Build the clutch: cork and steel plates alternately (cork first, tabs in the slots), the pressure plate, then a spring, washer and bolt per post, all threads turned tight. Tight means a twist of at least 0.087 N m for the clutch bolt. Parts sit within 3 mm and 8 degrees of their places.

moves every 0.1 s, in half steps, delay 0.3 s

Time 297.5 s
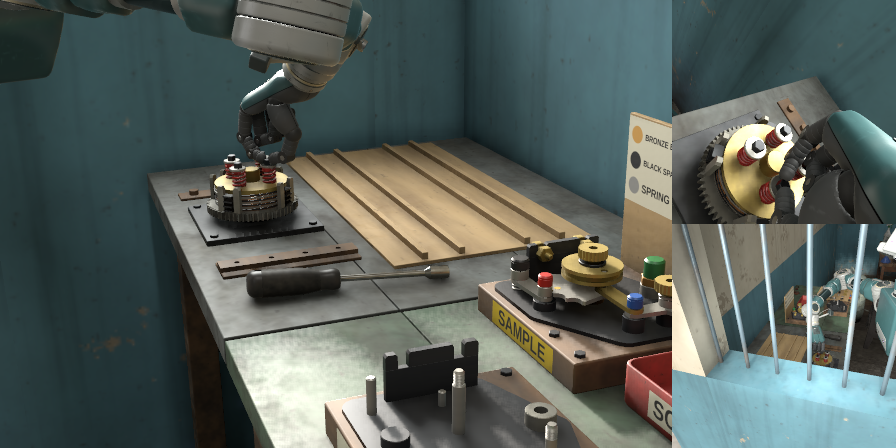C519 R475581554496600504429495570000t515536606i519557609m507544563r490541557l478541552e490519459

Rt500499500i500501500
Rr500499500
Rt500498500i501503500
Rt500497500i500503500
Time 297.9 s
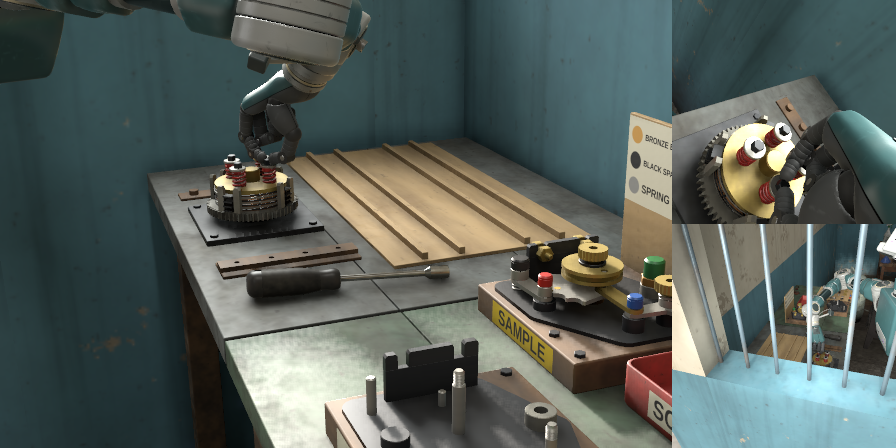C519 R475581554496600504429495570000t515536606i518557609m507545563r490542557l478542551e490519459

Rt500495501i500504500
Rt500497500i500504500
Ri500504500
Ri499502500m500499504r500499502l500499502
R497496500500498500500t501500500i499500499m500499506r500499506l500498503
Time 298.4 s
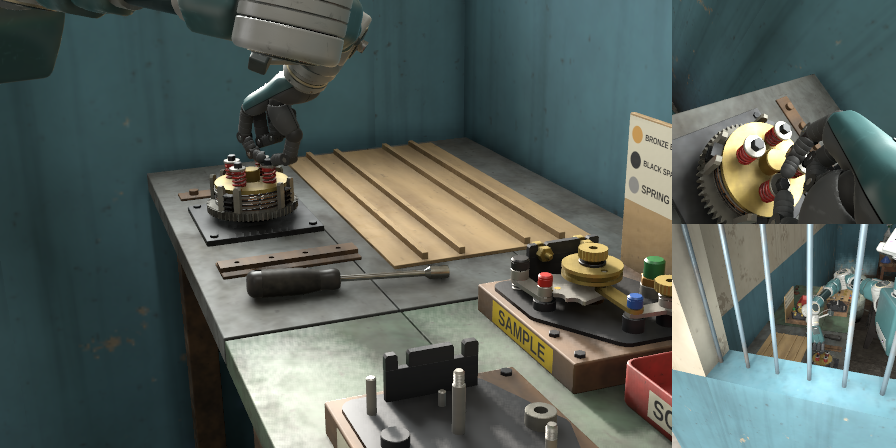C519 R475582554496600504429495570006t515532606i519561608m507545563r490541556l478542551e490519459

R496484501500496500500t502501500m500500507r500500505l501497504
R494474503499490499500i500499500m500500506r500500503l501499505
R487480506499480499500i500499500m500500505r500500502
R481490512499470499500r500500502
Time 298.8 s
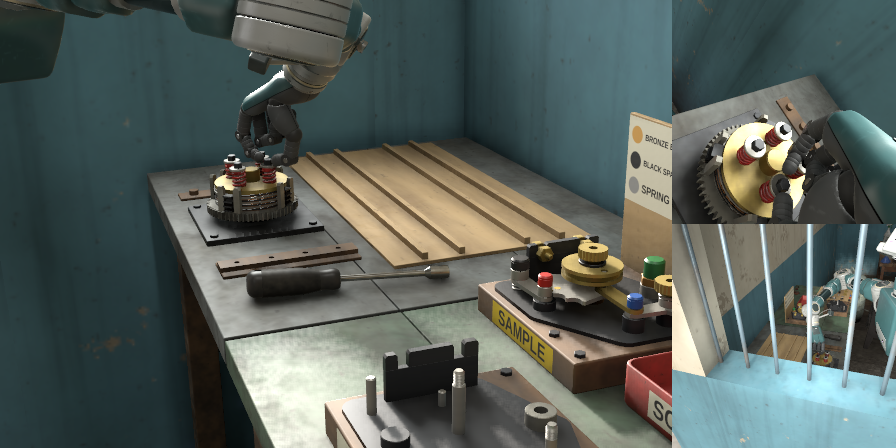C519 R475581554496600504428495569007t516531606i518563608m507544567r490540560l478540554e490518459

R478498514500464497500m499500502r500500502l500500502e525500542
R478500512500462497500r500500502
R480500510499462499500r500500502
R480500510499462499500m500500501r500500502
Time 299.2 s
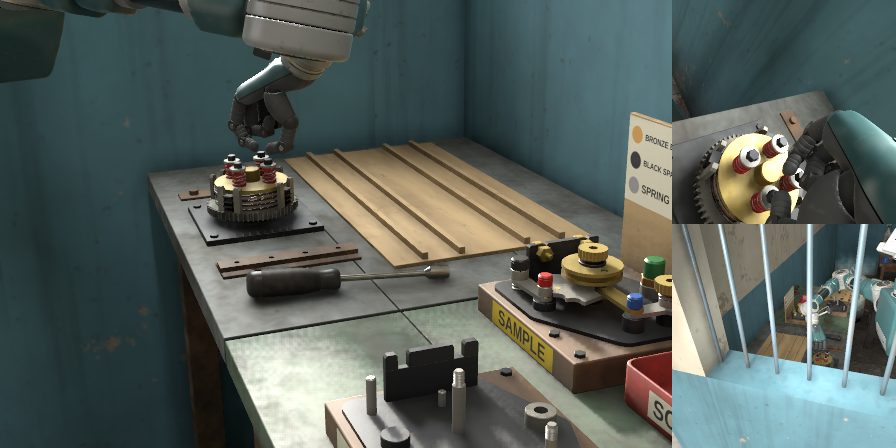C519 R473578556497600503417496556006t517532606i518562608m507544573r490540563l479539558e494518465

R480500510499462499500
R480500510497462497500
R480500510499464496500
R480500510500464497500
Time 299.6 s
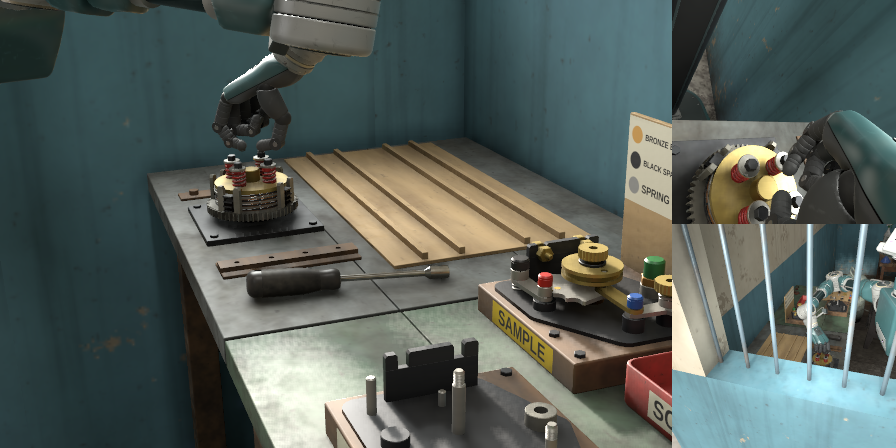C519 R469578558498600502405497531006t517532606i518562608m506543574r490540566l479539559e498520475

R480500510499464499500
R478500512499466499500e514496549
R480500510499474499500e511496539
R485500508499482499500
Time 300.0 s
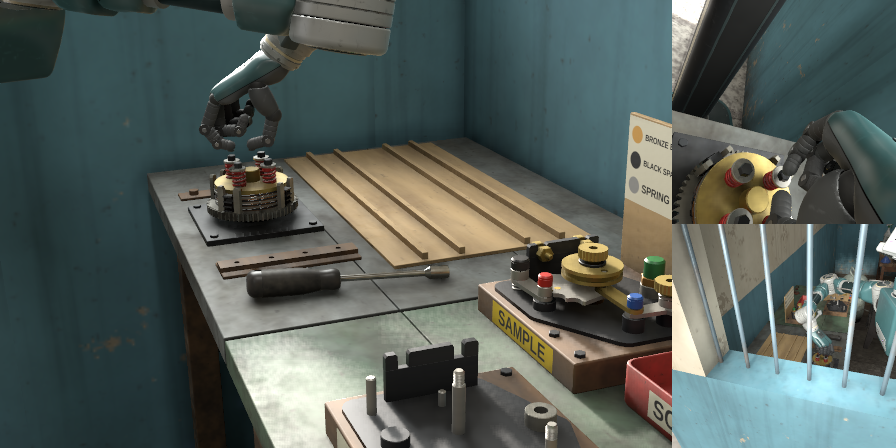C519 R465578560499600501400499504006t517532606i518562608m506543574r490540566l479539559e502521485

R490500504499490499500
hold
hold
hold
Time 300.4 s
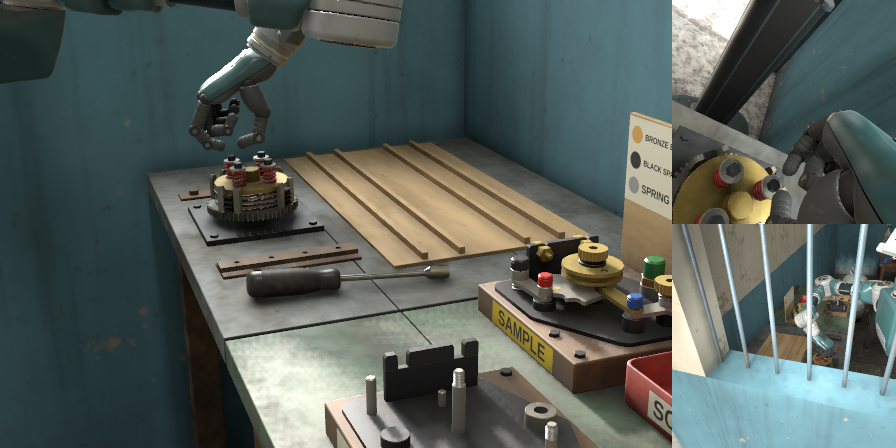C519 R462578562500600500401500486006t517532606i518562608m506543574r490540566l479539559e503521492

R499506499
R499512496
R499516496
R499514499
R499510501
